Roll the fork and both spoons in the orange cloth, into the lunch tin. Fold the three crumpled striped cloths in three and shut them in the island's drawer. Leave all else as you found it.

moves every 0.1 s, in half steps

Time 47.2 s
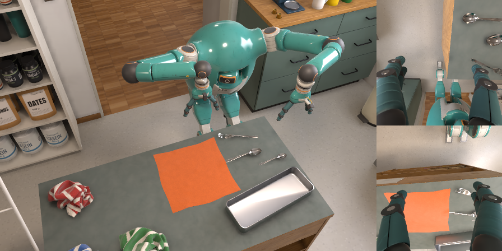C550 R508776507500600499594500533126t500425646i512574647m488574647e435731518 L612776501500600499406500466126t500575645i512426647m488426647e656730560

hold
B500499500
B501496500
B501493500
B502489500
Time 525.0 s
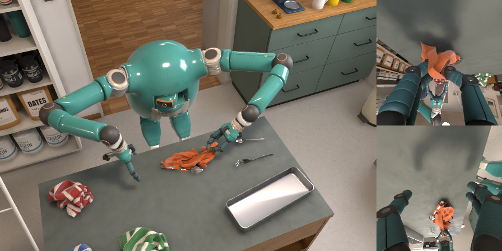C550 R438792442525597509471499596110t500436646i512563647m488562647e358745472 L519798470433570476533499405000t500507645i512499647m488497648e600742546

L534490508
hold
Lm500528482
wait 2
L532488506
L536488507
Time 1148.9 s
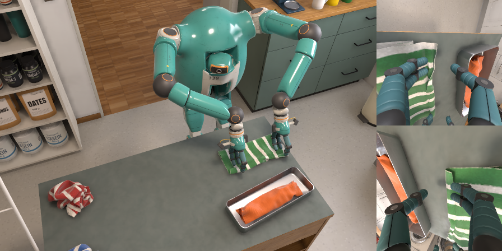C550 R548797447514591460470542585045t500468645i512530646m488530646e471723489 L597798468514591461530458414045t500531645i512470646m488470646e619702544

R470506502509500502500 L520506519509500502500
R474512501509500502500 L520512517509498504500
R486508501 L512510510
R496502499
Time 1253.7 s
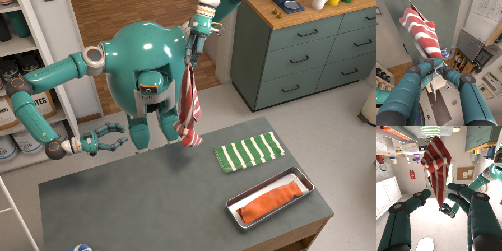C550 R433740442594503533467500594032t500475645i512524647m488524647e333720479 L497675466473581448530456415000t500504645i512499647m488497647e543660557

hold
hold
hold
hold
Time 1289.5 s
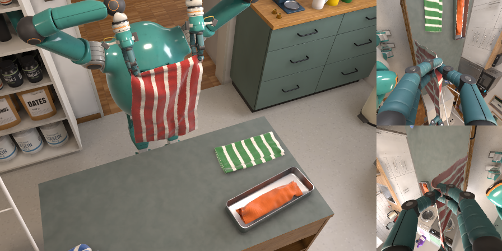C550 R446698481523587457470549582000t500496644i512503647m488502646e361664494 L504698503510587452529451418000t500503645i512498647m488496647e557669572

hold
hold
hold
hold
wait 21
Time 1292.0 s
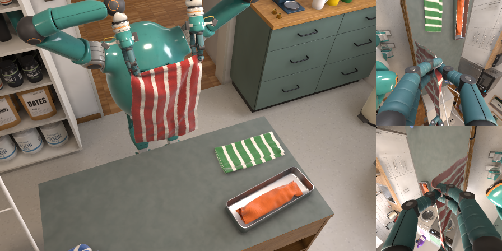C550 R446698481523587457470549582000t500496644i512503647m488502646e361664494 L504698503510587452529451418000t500503645i512498647m488496647e557669572

R497512507e502506491 L498508509
R496522511498502502500e505510483 L495514515500500498500
R496526511 L493516516
R498526511498502500500 L495520515500498498500e507508497
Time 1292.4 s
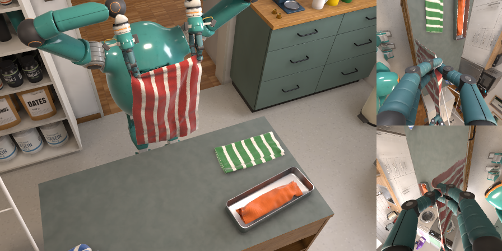C550 R445702482522587456471549582000t500496644i512503647m488502646e361665492 L503700505511587452529451418000t500503645i512498647m488496647e558669573

R498528509 L496522513e511512492
R497528507 L498522509498500498500e507510493
R497526507 L497524507e509508502
R497528505 L499526504500500500500
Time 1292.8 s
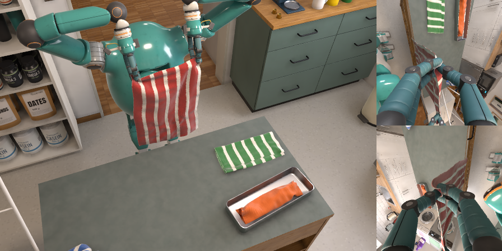C550 R445708484522587455471550582000t500496644i512503647m488502646e360666491 L503705507512586451529449419000t500503645i512498647m488496647e559671572

R498530502 L501528504
R498528502 L500530502
R498530500 L500532500
R500532498 L500532500
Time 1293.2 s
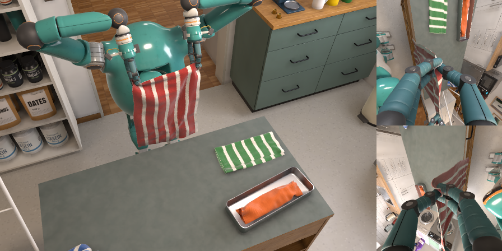C550 R445714485522587455471550582000t500496644i512503647m488502646e360667490 L503712508512586451529450418000t500503645i512498647m488496647e561673571

R502528498500500502500 L502526498
R501520496 L503518495
R504512487 L506512489502500502500
R506506478502500502500 L506506480504500501500
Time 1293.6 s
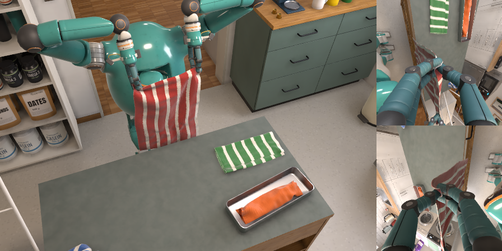C550 R445719483521587455471549582000t500496644i512503647m488502646e361668488 L503716507512587451529450418000t500503645i512498647m488496647e562674570

R508504470504502501500 L509504472504500501500
R510504466504502501500e507504493 L512504467
R512502467 L512504467502500502500
R510502469502500502500 L510502469502500502500e498500488
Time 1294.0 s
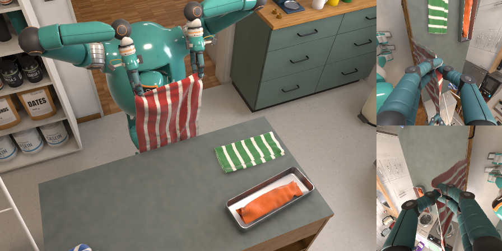C550 R448720477520588458471547583000t500496644i512503647m488502646e363670486 L505718500511588454529453417000t500503645i512498647m488497647e562675566

R509504472 L511502471504500501500
R509506472504500501500 L511504473
R509508472 L511508473502500502500
R509508474502500502500 L509508474502500502500
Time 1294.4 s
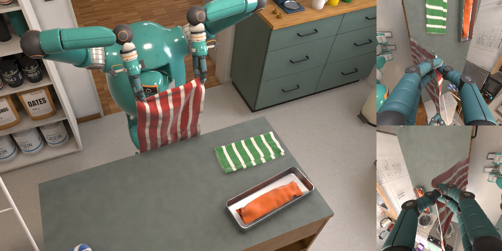C550 R450721470519590460470544585000t500496644i512503647m488502646e365672483 L508719493510590457530456415000t500503645i512498647m488497647e562676563

R508510476502500502500 L508510476504500501500
R506512478504500501500 L508512478
R506516480 L508516480502500502500
R506518480502500500500 L507518482502500502500
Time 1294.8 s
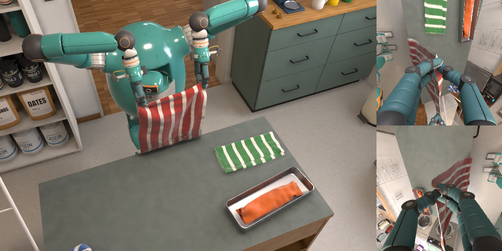C550 R451724466519591462470542586000t500496644i512503647m488502646e366673481 L509721489509591459530458414000t500503645i512498647m488497647e562677560

R506520480502500502500 L507520482504500501500
R504522481502500502500 L507522482
R504524481504500501500 L507522482502500500500
R505524483 L507522482502500502500
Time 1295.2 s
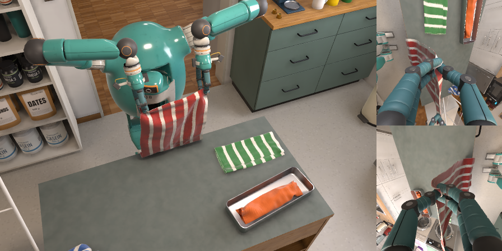C550 R453729462518592465469539587000t500496644i512503647m488502646e368676478 L511726485509592461530460413000t500503645i512498647m488497647e562679557

R505522483502500502500 L507522482502500502500
R506522480502500502500 L507522482502500502500
R506522480502500502500 L506522480502500502500
R506522480502502502500 L508522480504500501500
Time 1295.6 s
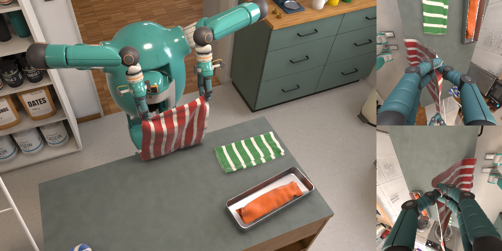C550 R454733458517593467469537587000t500496644i512503647m488502646e369678475 L512731481507593463531462413000t500503645i512498647m488497647e562681554

R506520480502502500500 L509520482
R504520481502500500500 L507518482e498502492
R504520481502500502500 L506520480502500502500
R506520480502500502500 L506520480
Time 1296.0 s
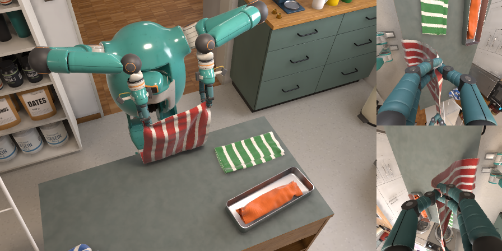C550 R456738454516593468469535588000t500496644i512503647m488501646e371680473 L513735477507593465531465412000t500503645i512498647m488497647e562682551

R506520480504500501500 L508520480502500502500
R506520480 L507518482502500500500
R506520480e509502496 L507520482502500500500
R504520481502500502500e509502496 L507520482502500502500
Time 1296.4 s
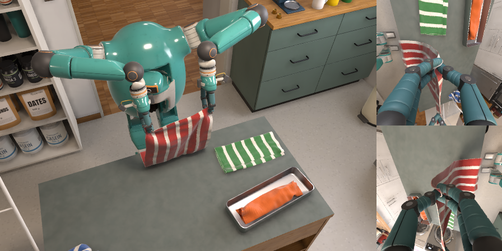C550 R457743449516594470469533589000t500496644i512503647m488501646e373682471 L515740473506594467531466411000t500503645i512498647m488497647e562684547

R506518480e507508493 L508520480502500502500
R506522480502500502500 L508520480502500502500
R506520480 L506520480502500502500
R505518483502500500500 L507518482502500500500
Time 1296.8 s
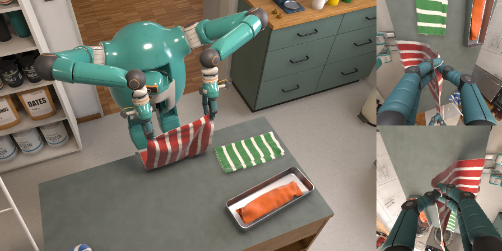C550 R459747445515595472468531589000t500496644i512503647m488501646e376684469 L516744468505595469532468411000t500503645i512498647m488497647e561686544

R502512489502500500500 L504512491502500500500
hold
R500500500
hold
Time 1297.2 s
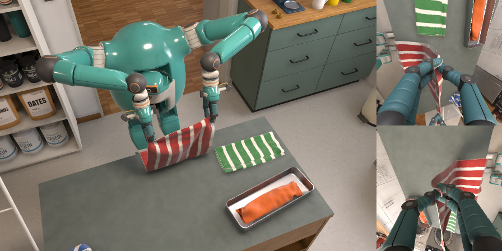C550 R459748444515595473468531590000t500496644i512503647m488501646e376685468 L517746467505595469532469410000t500503645i512498647m488497647e561687543

hold
hold
hold
hold
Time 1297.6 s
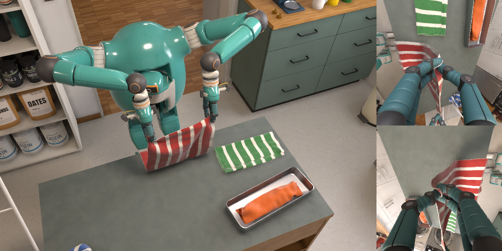C550 R459748444515595473468531590000t500496644i512503647m488501646e376685468 L517746467505595469532469410000t500503645i512498647m488497647e561687543

hold
hold
hold
hold
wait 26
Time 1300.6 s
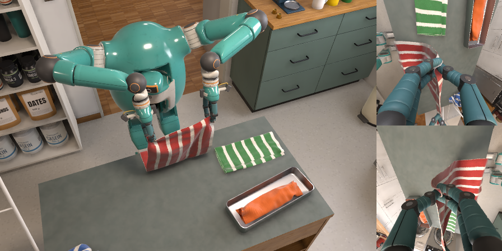C550 R459748444515595473468531590000t500496644i512503647m488501646e376685468 L517746467505595469532469410000t500503645i512497648m488497647e561687543

hold
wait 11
R502508489500500502500 L504508489
R504518481503502504500 L506518480502500500500
R508524476503502504500 L508524476504498499500
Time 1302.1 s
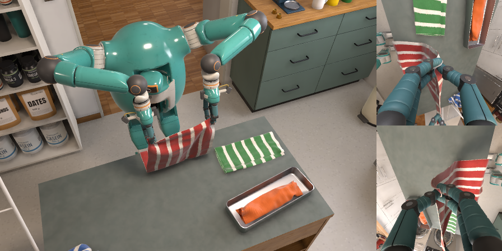C550 R460750442514595474468530590000t500496644i512503647m488501646e378687468 L517748465506595470532470410000t500503645i512497648m488497647e561687541

R508522476 L508522476504498499500
R506522476501500504500 L506522478504500499500
R504522479503502504500 L506522480504500499500
R506522480503502504500 L508522478
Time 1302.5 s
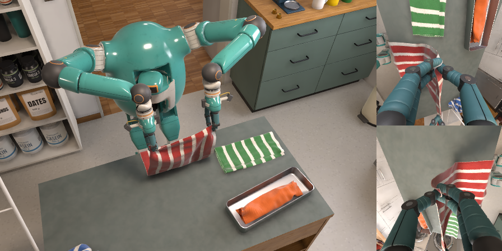C550 R461755437512596475468527591000t500496644i512503647m488501646e382689465 L519753460506596473532473409000t500503645i512497648m488497647e559690536

R506522478 L508522478502500498500
R506522476501500504500 L508522478504498497500
R506522478503500504500 L508522478504498499500
R506524478503502504500 L508522478504500499500
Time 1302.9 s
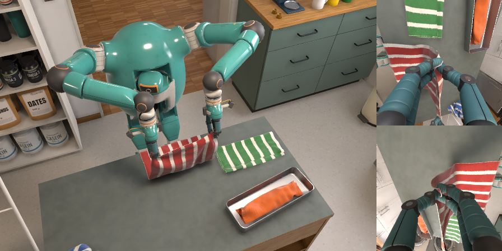C550 R463760432509597477468525591000t500496644i512503647m488501646e385693463 L520757455507597476533475409000t500503645i512497648m488497647e557693532

R506524478 L508524480
R506522478502500502500 L508522480502500500500
R506522478502500502500 L508522478
R506522478502500502500 L508524480502500500500e491510483
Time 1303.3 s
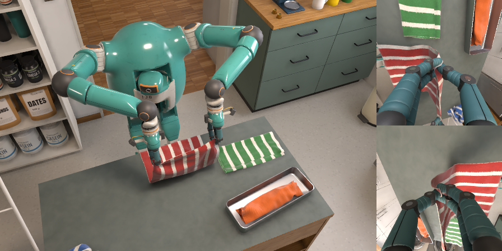C550 R464765428508597478468523592000t500496644i512503647m488501646e389696462 L522762451508597478532476408000t500503645i512497648m488497647e556696528

R506524480502500502500 L508524480502500502500e491510483
R506524480502500502500 L508522478502500502500
R506524478 L508524480
R506526478502500502500 L508524480502500500500
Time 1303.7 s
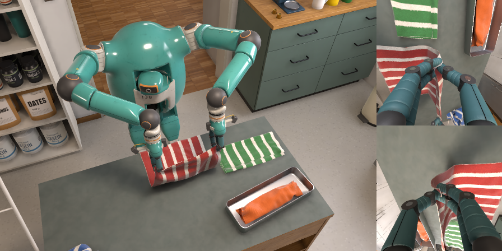C550 R466770423507598480467521592000t500496644i512503647m488501646e393700460 L523768446507598480532478408000t500503645i512497648m488497647e554699524

R506524478 L508522480502500502500
R506522478502500502500 L508522478502500502500
R506522478 L508522478
R506522476502502500500 L508522478502500500500
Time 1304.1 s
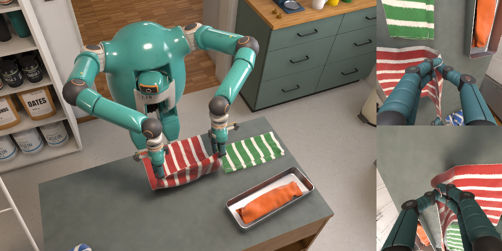C550 R468775419506598482467519592000t500496644i512503647m488501646e397705459 L525773442506598481533480407000t500503645i512497648m488497647e552703520

R507522474502500500500 L510520476
R509522472502500502500 L511520473502500502500
R509520472 L511518473502500502500
R505512483 L507512482
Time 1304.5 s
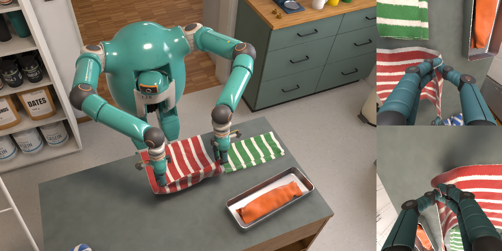C550 R470779413505599484467517593000t500496644i512503647m488501646e402710458 L527777436505598484533483407000t500503645i512497648m488497647e549707516

R499502494500500500500
R498498500
hold
hold
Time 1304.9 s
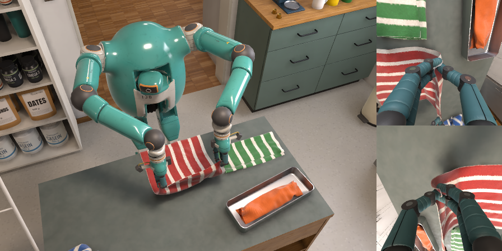C550 R470780412506598484467517593000t500496644i512503647m488501646e402710458 L527777436505598483533483407000t500503645i512497648m488497647e548708515

hold
hold
R502508491 L505508493
R505518483502500502500 L507516484502498500500
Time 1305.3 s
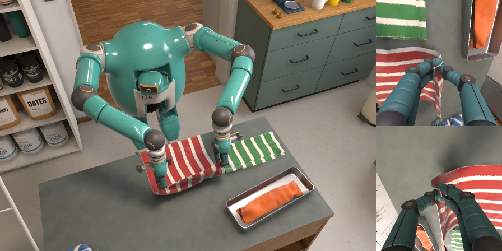C550 R470780412506598484467517593000t500496644i512503647m488501646e403711458 L527778435505598483533483407000t500503645i512497648m488497647e548708515

R504526487 L506524487
R499526496 L503526495500500500500
R495522505496502499500 L500524508496500499500
R492520514493502497500 L495520517494500499500
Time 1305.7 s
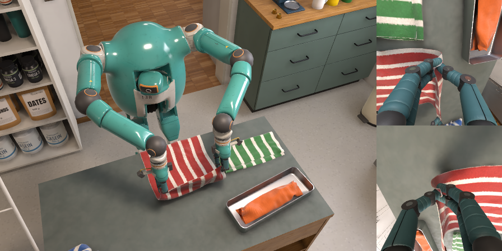C550 R470786410505599484467517593000t500496644i512503647m488501646e404714458 L528784434506598484533483407000t500503645i512497648m488497647e547711513

R490516522493500497500 L492516524493500497500
R489512527493500497500 L492514530493500497500
R489508529491500498500e474478503 L492510532491500498500
R490508531491500498500e478478502 L490508532491500498500
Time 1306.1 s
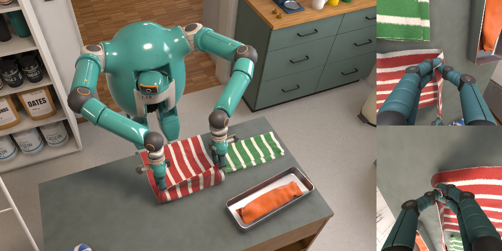C550 R468789416508597478468523592000t500496644i512503647m488501646e398712457 L526787439508597478532477408000t500503645i512497648m488497647e552710518

R489508529491500498500 L490510532491500498500
R488516525493502497500 L492516530494500499500
R490514522493500497500 L493516526493500497500
R490516522491500498500 L493518526491500498500
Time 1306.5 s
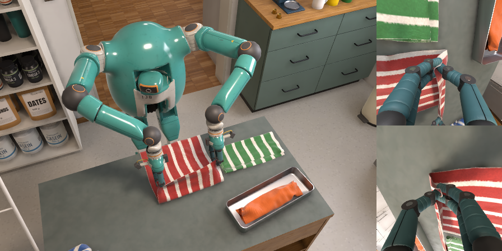C550 R467792421510596473468529590000t500496644i512503647m488502646e394709458 L524790445510596472532471410000t500503645i512497648m488497647e555708521

R490516524491500498500 L491520526491500498500
R492518522491500498500 L493522526493498497500e506494509
R492518520491502498500 L493522526493500497500
R492518520491502498500 L492522524491500498500
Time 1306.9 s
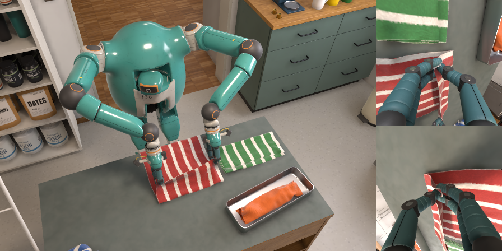C550 R465795426512593466469536588000t500496644i512503647m488502646e392708458 L522794450512593466531465412000t500503645i512497648m488497647e557707523

R490520520491500498500 L492524524491500498500
R492518520491500498500 L494522524491500498500
R493518518491500498500 L494522524491500498500
R491520518491500498500 L494522524491500498500
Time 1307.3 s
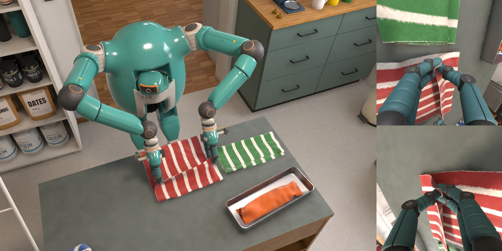C550 R464799430514591460470542586000t500496644i512503647m488502646e391709458 L520799455513591460530458414000t500503645i512497648m488497647e559709524

R491520518491500498500 L492524524491498498500
R493516516493502497500e502504500 L494524522491498498500
R496510511496502499500e504500499 L496514513495500497500
Re502498500
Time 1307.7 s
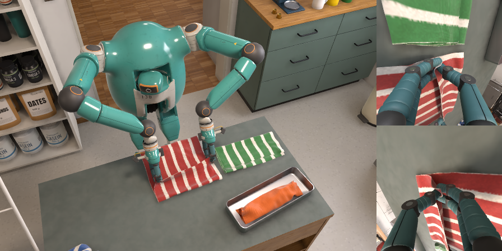C550 R463803433515588456471547583000t500496644i512503647m488502646e391710457 L519803459515588455530453417000t500503645i512497648m488497647e560713525

hold
hold
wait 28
R498500500
R496502503 L500502502
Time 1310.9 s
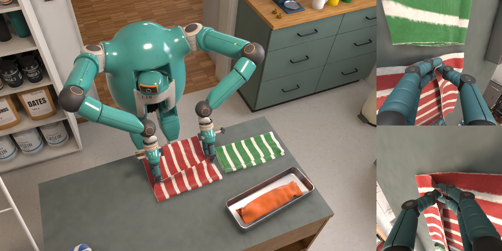C550 R463803433515588456471547583000t500496644i512503647m488502646e391710457 L519803459516588456530453417000t500503645i512498647m488497647e560713524

R495504505498500498500 L499506504498500500500
R493504507 L497506505
R493504507498500498500 L497504505498500498500
R493504507 L497504505498500498500
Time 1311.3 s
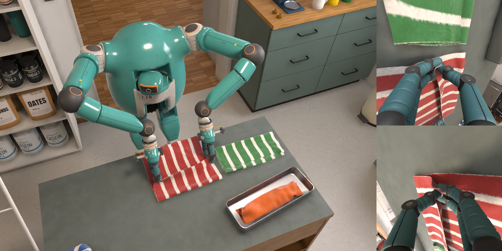C550 R462804434516588455471548583000t500496644i512503647m488502646e390711457 L518804459516588454529452418000t500503645i512498647m488497647e560714524

R493504507498500500500 L497506505498500498500
R493504505496500499500 L497506505
R493504505 L497506505
R495502505 L498502502498500500500
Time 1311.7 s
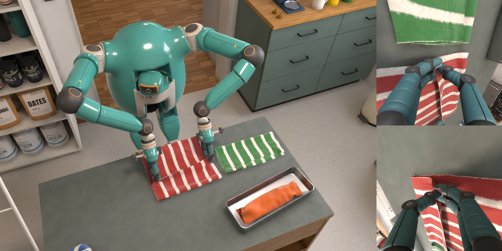C550 R460805436517587453471550581000t500496644i512503647m488502646e389712457 L517806460516587453529451418000t500503645i512498647m488497647e560715524

L500500500
R500500500
hold
hold
hold
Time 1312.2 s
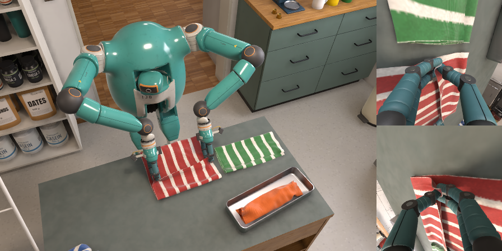C550 R460805436517587453471550582000t500496644i512503647m488502646e389712457 L517806460516587453529450418000t500503645i512498647m488497647e560715524

R497500505502502502500i500480489m500481489 L501500504504500499500t500476485i500521488m500520488
R495500507507502503500t500516491i500487493m500489493 L500500508506500501500t500484490i500514492m500513492e496488499
R495500507507500503500t500500498i500501498m500503498 L498498509507498503500t500501497i500498497m500498497
R495500507507500503500t500489501i500511500m500513500 L496498509507498503500t500512500i500488499m500489499
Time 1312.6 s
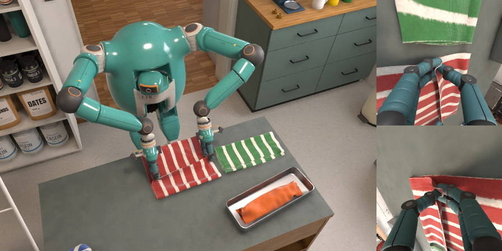C550 R460805438515589456470546584000t500495644i512505646m488504646e389712457 L517806462516589456530454417000t500504643i512496646m488495646e559713524

R494500509509500502500t500486502i500513500m500514501 L496500509509500502500t500515502i500486500m500487500
R496498509509500502500t500486502i500512500m500513501 L496498509509502502500t500515503i500486501m500488501
R498500509507500503500t500494501i500506501m500506501 L495498507507500503500t500506501i500494500m500494500
R498500509507500503500t500499500i500501500m500501500 L496500509507500503500t500501500m500499500
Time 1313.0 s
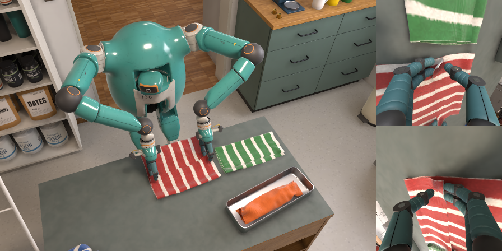C550 R458805440513591461470541586019t500481646i512517647m488517647e388711457 L516806464514591462531459414019t500519646i512483646m488483646e559712524

R496500509509500502500 L498500509509500502500i500501500
R495498507509500502500 L498500509509500502500t500499500
R495500507509500504500 L496500509509500502500
R496500509509500504500e504492501 L496500509509500504500
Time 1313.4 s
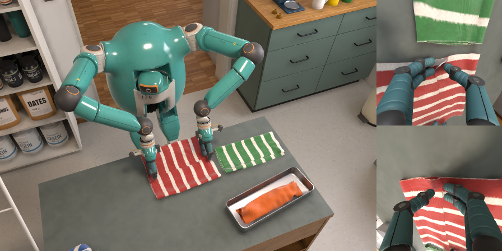C550 R457805441511594468469534589017t500482646i512516646m488516647e388710457 L515806466512594468531466412017t500517646i512484647m488484646e559712524

R496500509509500502500e502492502 L497500507509500504500
R496500509509500502500 L498500509509500502500
R495500507509500502500 L498500509507500503500
R495500507507500503500 L498500509507500503500
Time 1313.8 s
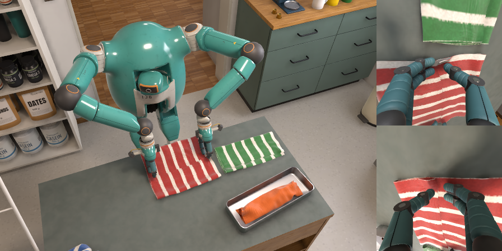C550 R456805443509596473468528591017t500482646i512516646m488516647e388709458 L514806468509596473532472410017t500517646i512484647m488484646e559711524

R496500509504500501500 L498500509
R496500509 L498498509502500500500
R496500509502500502500 L496498509502500500500
R496498509 L496498509502500502500
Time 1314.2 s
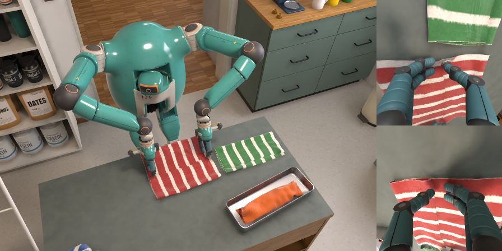C550 R455805445508597475468526591017t500482646i512516646m488516647e387709458 L514806470509596475532474409017t500517646i512484647m488484646e559711524

R496498509502500500500 L496500509502500502500
R495498507502500500500 L498500509
R496500509502500502500 L496500511502500500500
R496500509502500502500 L498498509
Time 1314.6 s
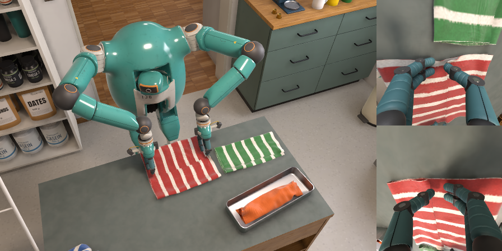C550 R454805447508597477468524591017t500482646i512516646m488516647e387708458 L513806472509597477532475409017t500517646i512484647m488484646e559711525

L499498504502500502500
hold
R500500500
hold
R498498502t500496500i500504500m500504500 L498500502t500504500i500496500m500496500
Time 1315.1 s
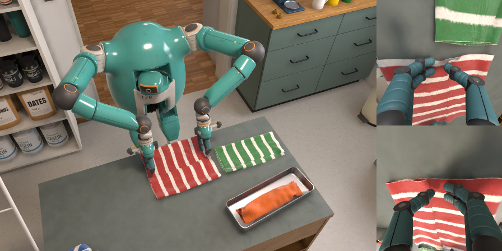C550 R454805448508597477468524592017t500482646i512516646m488516647e386708458 L513805473508597477533476409017t500517646i512484647m488484646e560711525

R495494515498500498500t500488500i500513500m500512500 L495494515498500498500t500513500i500487500m500487500e498488502
R489488529t500481500i500519500m500519500 L489490529496500499500t500519500i500481500m500481500
R484486536496500499500 L484488536496500499500
R486488535496500499500 L484490536496500499500
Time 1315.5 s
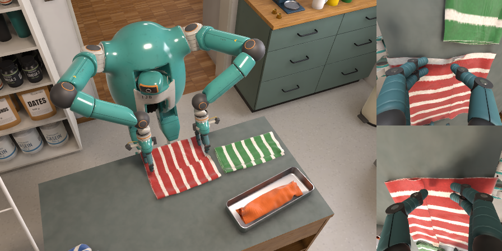C550 R452803453509596475468526591048t500466646i512532647m488532647e384706458 L511804478509596475532474409049t500534646i512468647m488468647e560709526

R486494535496500499500e494488503 L486494535496500499500
R484496536496500499500e496490503 L486496535496500499500
R485498538e494496501 L486498535498500498500
R487498537e496498501 L484500536498500498500
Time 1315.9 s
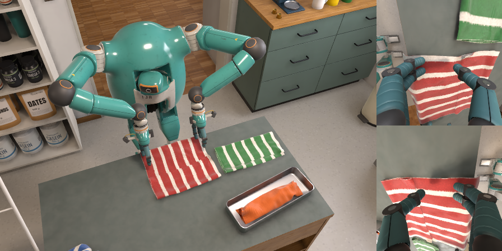C550 R449802461510596472468529590055t500463646i512536647m488536647e383705459 L508802485510595472532470410055t500537646i512464647m488465646e561708527

R484500536498500498500e498500500 L484502536
R484502536 L484504536
R484504536498500500500 L486504535498500498500
R486506535498500500500 L486506533e492506491
